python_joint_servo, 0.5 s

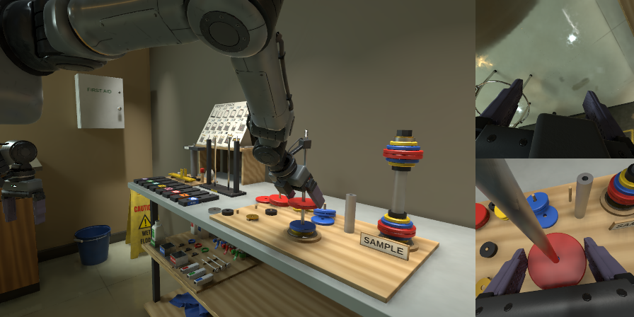R joints 91 117 -119 113 -21 -32 -72, 331 -686 119, 54 -46 -71, -65 -76 0, 85. L joints -21 7 -18 131 -1 -109 20, 277 160 22, 0 0 -100, 0 -100 0, 94. Torso joints 486. Base. Camera -391 -611 309, 98 15 -12, 16 -99 1
right.servo_j([1.588, 2.035, -2.075, 1.967, -0.364, -0.550, -1.259])
right.gripper.move(0.085)
left.servo_j([-0.367, 0.123, -0.319, 2.290, -0.014, -1.903, 0.355])
left.gripper.move(0.094)
torso.move(0.486)
base.move(0.000, 0.000, 0.000)

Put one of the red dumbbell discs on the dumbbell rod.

right.servo_j([1.575, 1.921, -2.268, 1.868, -0.150, -0.547, -1.269])
right.gripper.move(0.094)
left.servo_j([-0.367, 0.122, -0.320, 2.289, -0.014, -1.903, 0.355])
